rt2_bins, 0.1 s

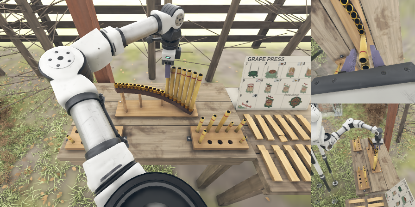R 781 -57 236, 1 -1 -100, 99 -16 1, 36. Base. Head 0 49. Camera 248 0 630, 66 0 -75, 0 -100 0

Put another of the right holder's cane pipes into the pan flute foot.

0 128 126 133 128 128 127 172 128 128 128 128 128
